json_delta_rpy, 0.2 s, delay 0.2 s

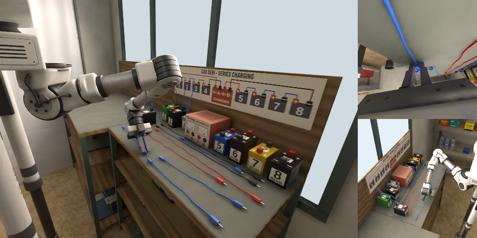R 534 -23 17, -6 -70 -71, 100 -8 -1, 13. Base. Camera 236 -636 410, 59 74 -33, 79 -61 4

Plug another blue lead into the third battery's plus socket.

{"arm": {"position": {"x": 15.3, "y": 7.4, "z": 16.8}, "rotation": {"roll": 5.3, "pitch": -0.6, "yaw": -4.9}, "grip": 0.00}}
